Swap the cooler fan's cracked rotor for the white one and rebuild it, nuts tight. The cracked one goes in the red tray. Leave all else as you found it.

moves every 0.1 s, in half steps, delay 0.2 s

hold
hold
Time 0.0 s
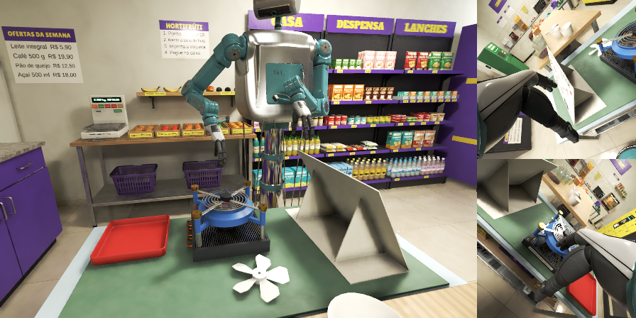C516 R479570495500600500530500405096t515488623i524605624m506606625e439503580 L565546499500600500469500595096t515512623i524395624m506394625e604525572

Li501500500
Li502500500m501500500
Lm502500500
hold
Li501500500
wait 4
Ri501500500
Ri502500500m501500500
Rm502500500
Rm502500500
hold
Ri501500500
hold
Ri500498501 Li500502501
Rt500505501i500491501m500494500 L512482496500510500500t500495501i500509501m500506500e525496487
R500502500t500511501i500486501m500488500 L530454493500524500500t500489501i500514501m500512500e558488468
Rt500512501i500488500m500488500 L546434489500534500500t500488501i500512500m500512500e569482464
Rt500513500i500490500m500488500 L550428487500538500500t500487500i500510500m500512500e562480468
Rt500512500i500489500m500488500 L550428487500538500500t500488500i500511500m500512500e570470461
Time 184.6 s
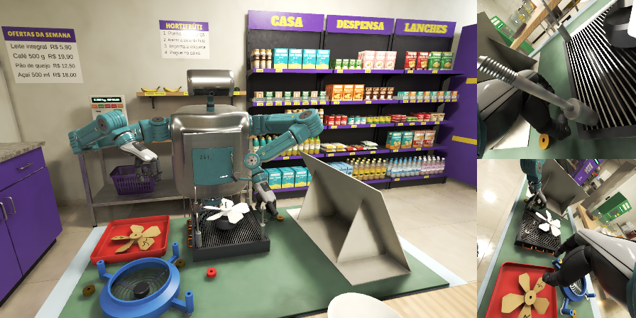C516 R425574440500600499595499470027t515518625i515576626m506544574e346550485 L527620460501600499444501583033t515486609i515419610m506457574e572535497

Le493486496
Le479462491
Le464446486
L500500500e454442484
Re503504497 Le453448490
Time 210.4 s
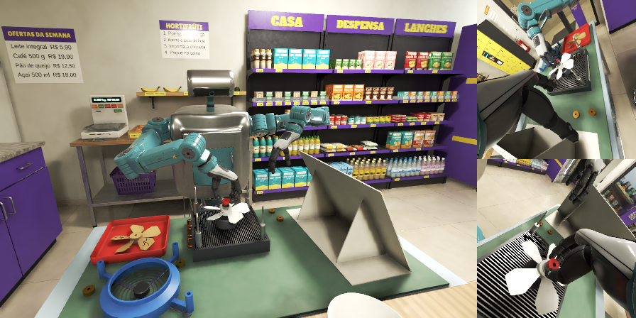C516 R489590438500600500596500529020t515527624i524561625m506563625e406563455 L541573476500600500568500573096t515512623i524394624m506394626e600535551

R500502502500530500500
R500502502500530498500
R500502500500530498500
R500502500500538500500t503517496i498492498m500493498
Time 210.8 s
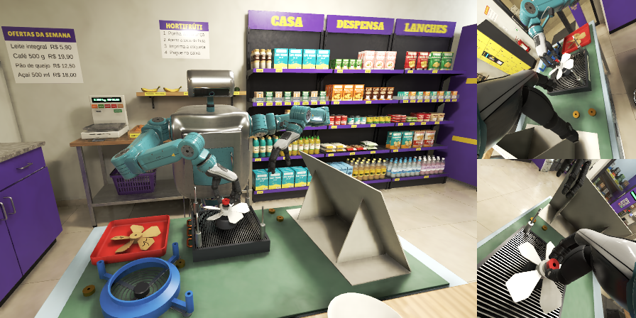C516 R490590438500600500600500509020t514527624i524561625m506563625e402563456 L541573476500600500568500573096t515512623i524394624m506394626e600535551

R500502500500560502500t503519495i498491497m500492497
R500502502500582502500t504521494i498490497m500491496
R500502502500592500500
R500502500500594500500m500490496
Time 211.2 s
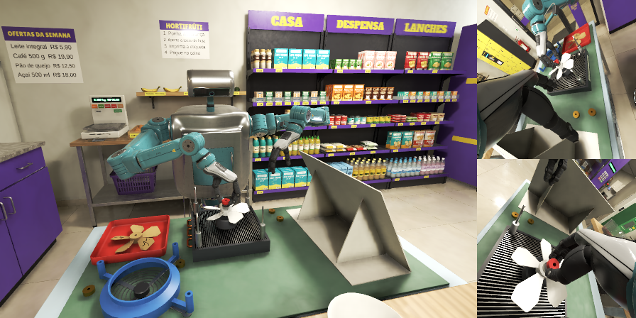C516 R490590438500600500594500467019t514528624i524561625m506564625e399563456 L541574476500600500568500573096t515512623i524394624m506394626e600535551

R500502502500594500500t503519494i498489496
R500500502500586500500
R500500502500552500500
R500498502
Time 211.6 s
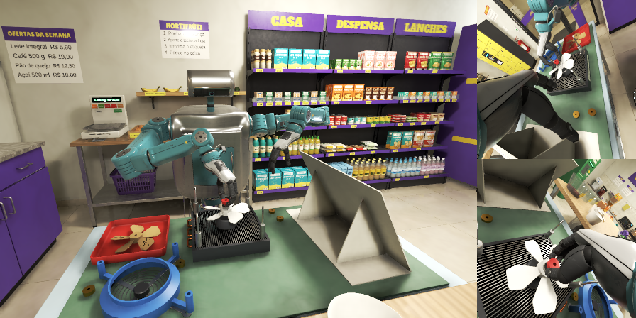C516 R490590437501600500553500415019t515529624i525561625m506564625e406563455 L541574476500600500568500573096t515512623i524394624m506394626e600535551

R497498503500502502500
hold
hold
hold
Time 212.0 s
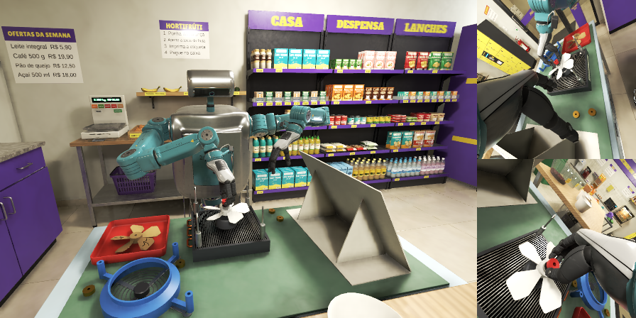C516 R490590437501600500546499411019t515529624i525561625m506564625e407563455 L541574476500600500568500573096t515512623i524394624m506394626e600535551

R500498502
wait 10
Rt504518495m500488495
hold
hold
hold
hold
hold
hold
hold
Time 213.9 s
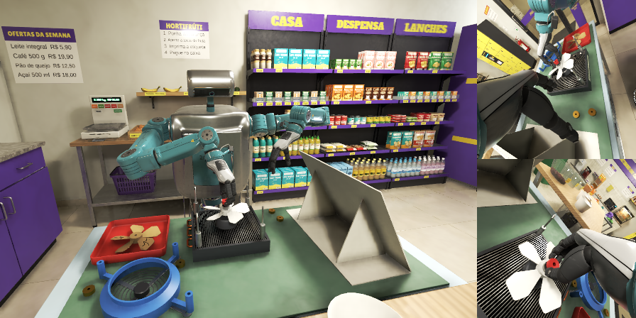C516 R490590437500600500546499411019t516529624i525561625m507564625e408563455 L541574476500600500568500573096t515512623i524394624m506394626e600535551

hold
R499500504t502516495i497490497m499490496
Rt501507499i499496499m500496499
Rt500499500i501500500m500501500
R502498500502498500500t500499500i500501500
R519502496502486500500t500498500i500501500m500501500
R537504488500474500500t501498500i500502500m500502500
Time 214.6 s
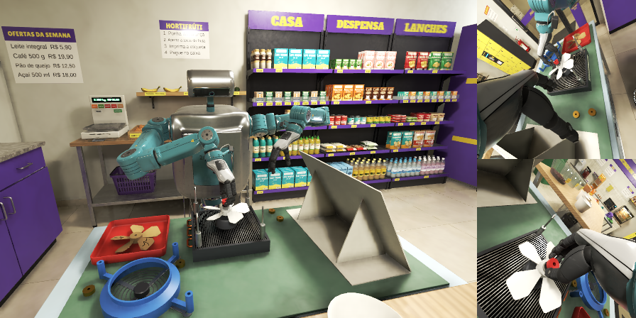C516 R490590437501600500546500411022t515527624i525563626m507566626e408563455 L541573476500600500568500573096t515512623i524394624m506394626e600535551

R537504479500468502500t501497500i500504500m500504500
R530500474500466500500t500499499
R515498468498466500500t499501499e490490498
R499500469498468500500t498501499
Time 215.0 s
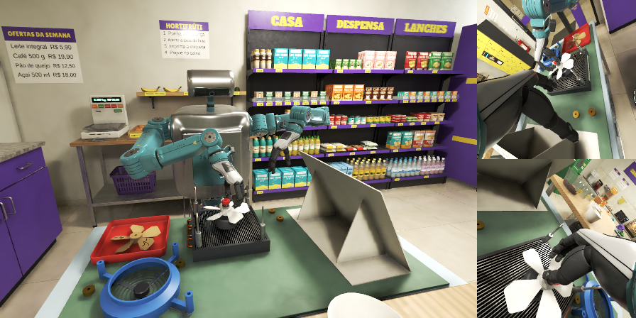C516 R497591434500600500564500423031t517521625i525566626m507569626e411563455 L541574476500600500568500573096t515512623i524394624m506394626e600535551

R481500473500468500500t496502499
R469502483500466500500t493500500
R463504500500466500500t491495501
R465506521500466500500t493491502
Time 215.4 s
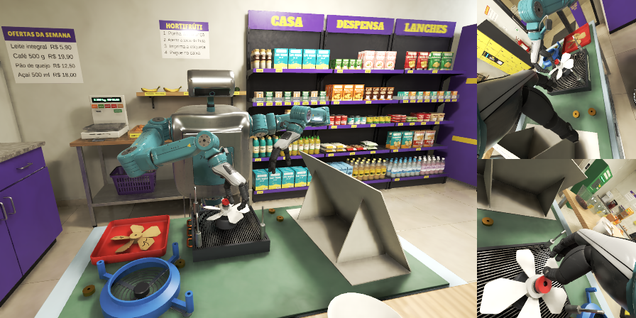C516 R496590429500600500581499441022t519531622i525567626m507570626e406561455 L542574476500600500568500573096t515512623i524394624m506394626e600535551

R480504537500466500500t497488502
R495502542500466500500t501490502
R512500539502466500500t504494501
R524500532502466500500t505498501
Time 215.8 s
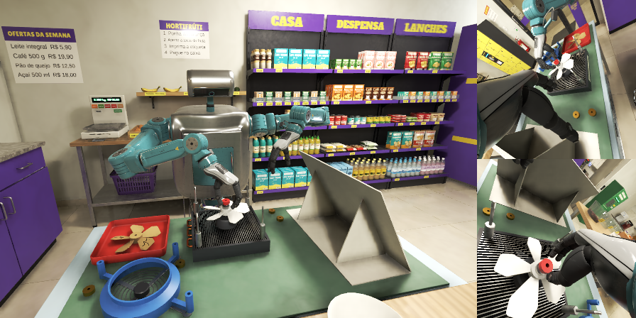C516 R491591435501600499593499462033t510520624i525567626m507570626e400563456 L541573476500600500568500573096t515512623i524394624m506394626e600535551

R533500519500468500500t504501500
R536500506500468500500t503504500
R529500488500468500500t501507499
R520500476500468500500t499509499
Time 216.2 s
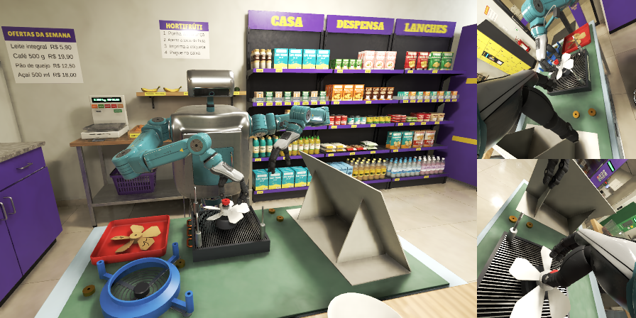C516 R497591440500600500599500486039t517515625i525567626m507570626e406563456 L541573476500600500568500573096t515512623i524394624m506394626e600535551

R502500470498466500500t496508499
R486500468498466500500t491505499
R470502477500468500500t491499500
R461504492500468502500t493494501
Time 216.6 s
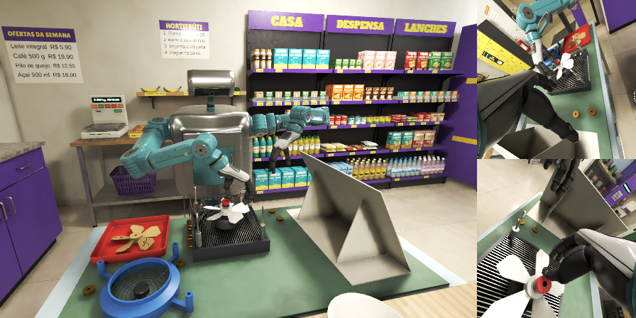C516 R499590436501600500599499511023t519530623i525567626m507570626e411562455 L542574476500600500568500573096t515512623i524394624m506394626e600535551

R459506510500474502500t497490501
R466504525502484502500t501489502
R482504535502492500500t505491502e475504501
R501502541t508496501
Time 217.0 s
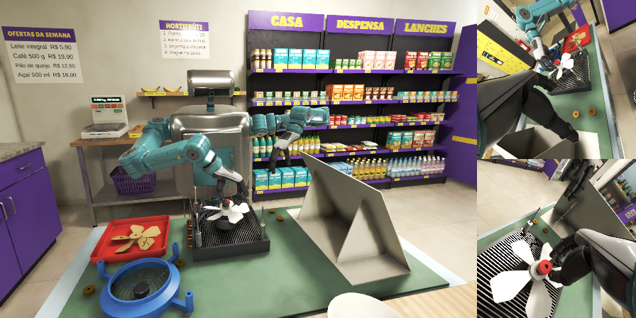C516 R492591436500600500596500529030t507523623i525567626m507570626e408563455 L541574476500600500568500573096t515512623i524394624m506394626e600535551

R520502533t509501500
R533502517t507505500
R537500498t504508500
R533500480t500511499
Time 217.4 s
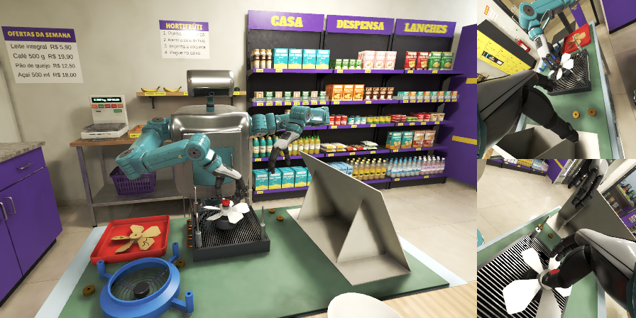C516 R495591443501600500595499530040t518513625i525567626m507570626e409563455 L541573476500600500568500573096t515512623i524394624m506394626e600535551

R516500465t496510499
R497502456
R475504466t491500500
R461504479t493494501
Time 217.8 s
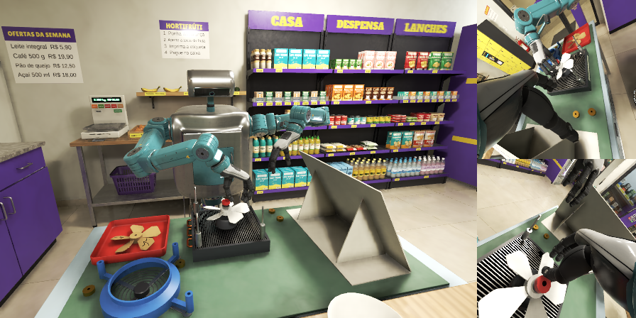C516 R499591438501600500595499530022t520531623i525567626m507570626e414561455 L542573477500600500568500573096t515512623i524394624m506394626e600535551

R457504499t495489502
R461506518t500486503
R478506534t505486503
R499502543t510492502
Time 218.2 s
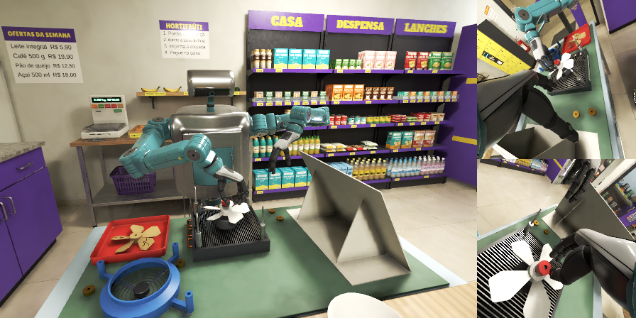C516 R492591436501600500595499530028t506525623i525567626m507570626e408562455 L541574476500600500568500573096t515512623i524394624m506394626e600535551

R520502533t510499501
R533502517t507504500
R536502495t503506499
R531500478t500508499
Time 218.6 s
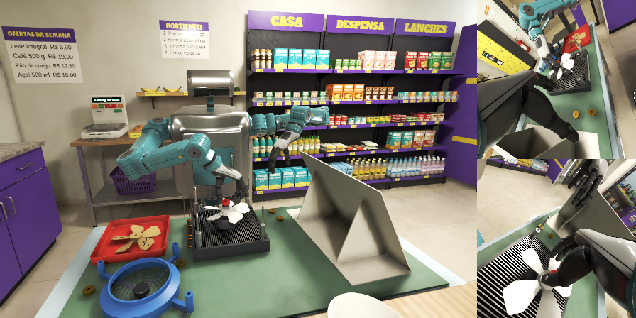C516 R495591443500600500595499530039t519514625i525567626m507570626e409564456 L541573476500600500568500573096t515512623i524394624m506394626e600535551

R514500464t496507499
R497500458t493506499
R477500464t490499500
R462504477t490494501
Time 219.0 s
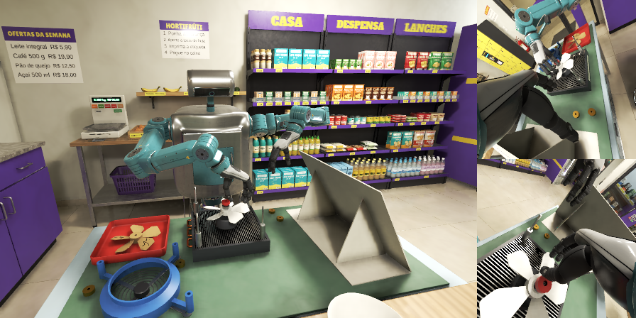C516 R499591438501600501595499530023t523530623i525567626m507570626e414562455 L542573477500600500568500573096t515512623i524394624m506394626e600535551

R455506499500500502500t492489502e460500497
R459506518t497485503
R476506534t503484503
R499502543t508491502
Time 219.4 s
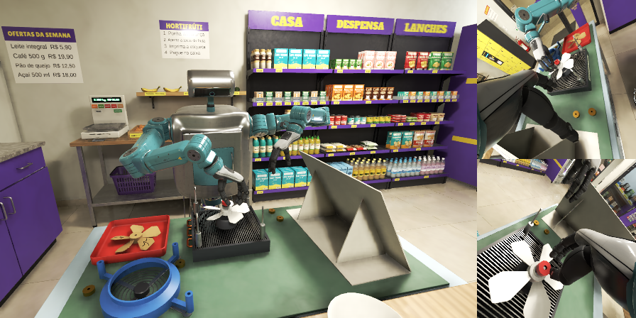C516 R492591436500600500595500530028t506526622i525567626m507570626e408562455 L541574476500600500568500573096t515512623i524394624m506394626e600535551

R520500533t509498501
R533500517t508503501
R536500495t505506500
R531500478t501510499
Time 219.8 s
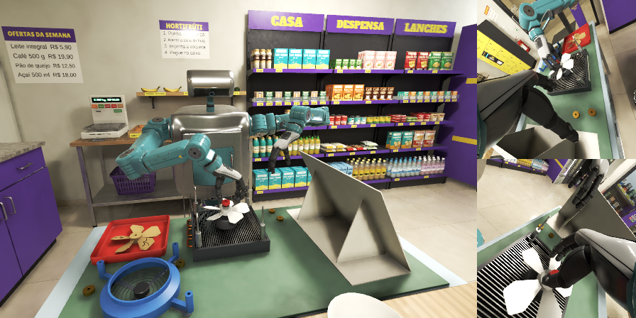C516 R495591443500600500595500530041t517512625i525567626m507570626e409563455 L541573476500600500568500573096t515512623i524394624m506394626e600535551

R516502465t496511499
R499502459t493510499
R478502460t490504500
R462502475t488496501
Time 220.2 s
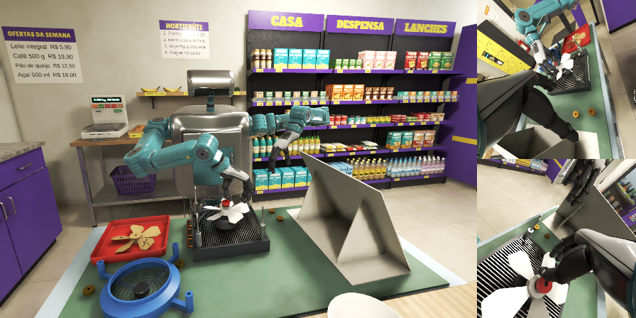C516 R499591438500600501595499530024t525529623i525567626m507570626e414562455 L541573477500600500568500573096t515512623i524394624m506394626e600535551

R456504497t489490502
R460504516t493484503
R474506533t500481504
R493506541t507483503
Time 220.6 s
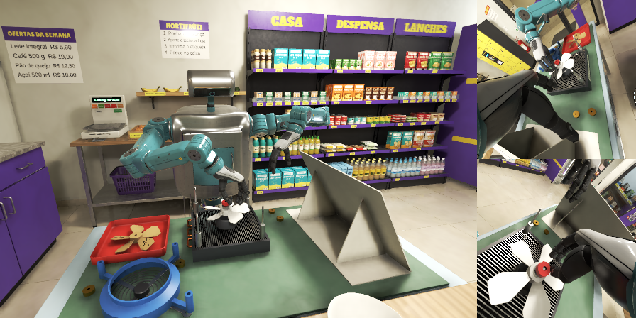C516 R493591436501600499595499530019t504534621i525567626m507570626e409562455 L542574476500600500568500573096t515512623i524394624m506394626e600535551

R517504536t513492502
R534502522t514501501
R539502500t511508500
R533502480t505513500
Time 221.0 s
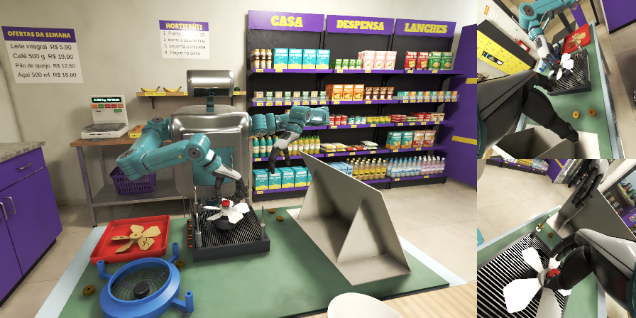C516 R495591443500600500595500530045t515508625i525567626m507570626e409564456 L541573476500600500568500573096t515512623i524394624m506394626e600535551

R516500465t498515499
R501500459t495512499
R497500467t489512499
Rt484510500
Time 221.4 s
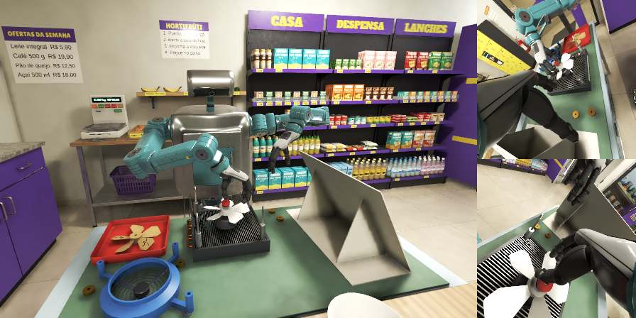C516 R498592439500600501596500529035t536518623i525567626m507570626e414563456 L541573477500600500568500573096t515512623i524394624m506394626e600535551

R502500482t479508500
Rt476508500
R499500484t474507500
R488500479t471507500
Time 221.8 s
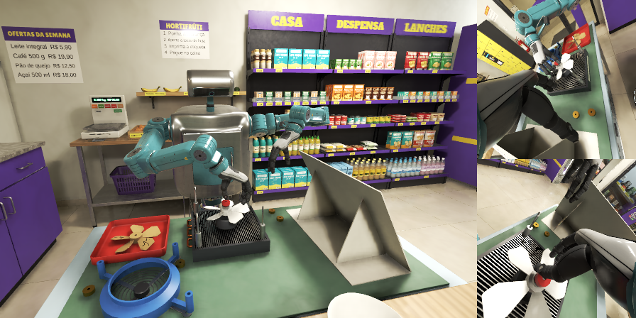C516 R498592438500600501596500529031t538522622i525567626m507570626e414562456 L541573477500600500568500573096t515512623i524394624m506394626e600535551

R473500474t469507499e478492497
R465500482t467505499
R465502492t468498500
R468502489t469491501
